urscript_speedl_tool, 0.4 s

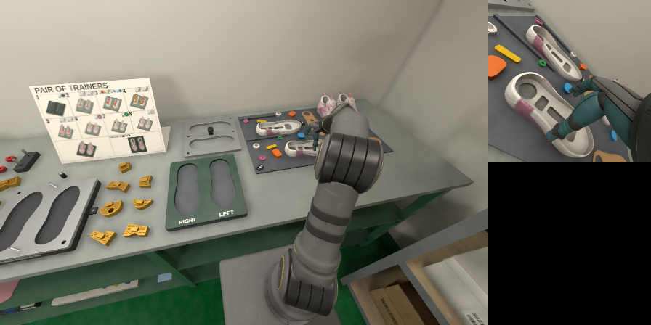R 279 502 575, 0 100 0, -11 0 99, 81, tips 13 -8 104, 18 87 105, 3 87 105. Base. Head -12 48. Camera 1390, 0 74 67, 100 0 0

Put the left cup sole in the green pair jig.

speedl(in_tool([-0.001, 0.002, 0.061, 0.00, 0.00, 0.00]), a=5)
rq_move(0)
set_thumb([0.000, 0.000, 0.000])
set_index([0.000, 0.000, 0.000])
set_middle([0.000, 0.000, 0.000])
set_base([0.000, 0.000, 0.000])
set_head([0.00, 0.00])
